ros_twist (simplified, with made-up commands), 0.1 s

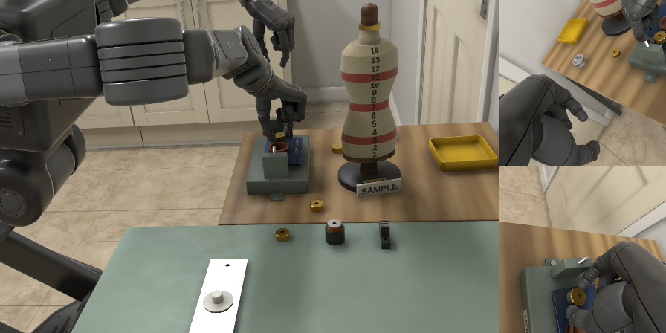R 474 31 60, 0 0 -100, 63 78 0, 12, tips 16 27 124, 15 65 125, 7 44 69, -9 40 60, -21 40 54. L 457 242 139, 0 0 -100, -86 51 0, 16, tips 15 -25 124, 15 -68 125, 7 -44 74, -10 -40 66, -22 -39 59. Base. Camera 560 -923 518, -14 87 -48, 99 10 -10

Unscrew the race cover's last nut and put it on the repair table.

right_twist: {linear: {x: 0.000, y: 0.000, z: 0.000}, angular: {x: 0.00, y: 0.00, z: -0.39}}
right_gripper: {position: 0.013}
right_thumb: {thumb_x: 0.000, thumb_y: 0.000, thumb_z: 0.000}
right_index: {index_x: 0.000, index_y: 0.000, index_z: 0.000}
right_middle: {middle_x: 0.000, middle_y: 0.000, middle_z: 0.000}
right_ring: {ring_x: 0.000, ring_y: 0.000, ring_z: 0.000}
right_little: {little_x: 0.000, little_y: 0.000, little_z: 0.000}
left_twist: {linear: {x: 0.000, y: 0.000, z: 0.000}, angular: {x: 0.00, y: 0.00, z: 0.00}}
left_gripper: {position: 0.016}
left_thumb: {thumb_x: 0.000, thumb_y: 0.000, thumb_z: 0.000}
left_index: {index_x: 0.000, index_y: 0.000, index_z: 0.000}
left_middle: {middle_x: 0.000, middle_y: 0.000, middle_z: 0.000}
left_ring: {ring_x: 0.000, ring_y: 0.000, ring_z: 0.000}
left_little: {little_x: 0.000, little_y: 0.000, little_z: 0.000}
cmd_vel: {linear: {x: 0.000, y: 0.000}, angular: {z: 0.00}}
